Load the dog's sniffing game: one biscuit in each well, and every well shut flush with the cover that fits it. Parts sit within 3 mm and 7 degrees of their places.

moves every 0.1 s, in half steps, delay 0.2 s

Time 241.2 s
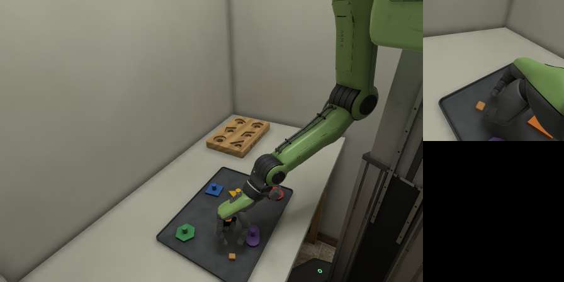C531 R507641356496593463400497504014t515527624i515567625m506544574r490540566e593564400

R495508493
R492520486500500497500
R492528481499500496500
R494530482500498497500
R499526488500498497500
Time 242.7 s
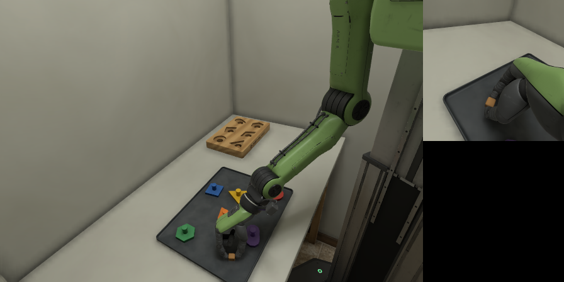C531 R506649351499593462400500503008t515530624i515562626m506544574r490540566e587565396

Rt501505499i501494498m500500499r500500499
Rt501510497i502491497m500500497r500500497
Rt501511497i502490497
Rt501511497i502489497m500500497r500500497
Rm500500497r500500497
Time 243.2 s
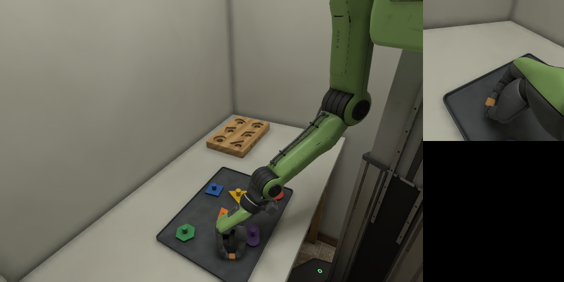C531 R506649351499593462400500503005t515532624i516560625m507544572r490540564e586565396

Rm500500497
Rm500500497r500500497
hold
Rm500500497r500501497
R500488500498502504500
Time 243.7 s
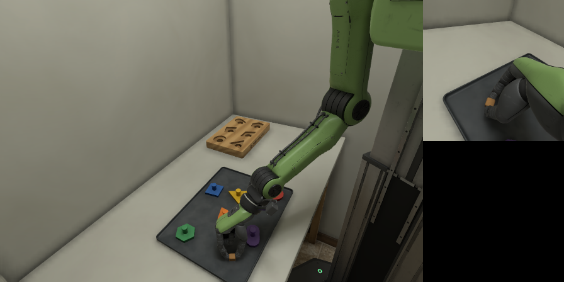C531 R506649351499593462400500503005t515532624i516559626m507544568r490540560e586565396

R501470504494504509500t502511497m500500497r500501498
R504462529492508513500
R504462564492510516500
R502470595493510517500m500501498r500501499
R501476618494508516500
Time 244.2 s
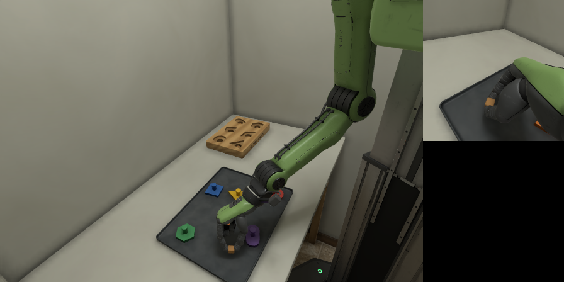C531 R506641358489590458401491508005t515532624i516560626m507544564r490542556e593563402

R499484629498504514500
R497488633500502510500
R497494633501502504500
R495498634
R495500634502502499500
